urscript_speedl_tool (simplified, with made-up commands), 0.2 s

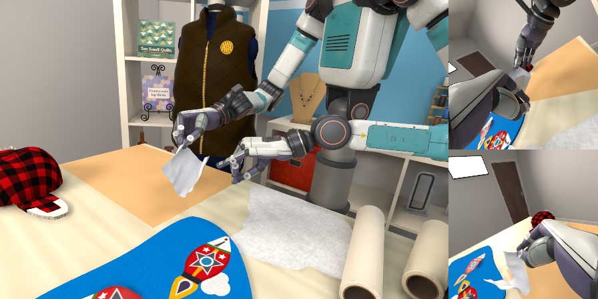R -84 197 603, -13 53 -84, -99 -15 6, 0, tips 15 46 121, 21 53 121, 3 49 124, -13 48 120, -28 50 106. L 47 257 567, -44 90 5, 89 44 -10, 0, tips 15 -43 121, 21 -54 121, 4 -50 122, -12 -52 120, -28 -101 99. Camera 1122, 2 32 95, 100 -6 0

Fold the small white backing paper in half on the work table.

right: speedl(in_tool([-0.067, -0.075, 0.024, 0.05, 0.05, -0.19]), a=5)
right: rq_move(255)
right: set_thumb([0.000, 0.000, 0.000])
right: set_index([0.000, 0.000, 0.000])
right: set_middle([0.000, 0.000, 0.000])
right: set_ring([0.000, 0.000, 0.000])
right: set_little([0.000, 0.000, 0.000])
left: speedl(in_tool([0.000, -0.034, -0.089, -0.25, 0.02, 0.02]), a=5)
left: rq_move(255)
left: set_thumb([0.000, 0.000, 0.000])
left: set_index([0.000, 0.000, 0.000])
left: set_middle([0.000, 0.000, 0.000])
left: set_ring([0.000, 0.000, 0.000])
left: set_little([0.000, 0.000, 0.000])
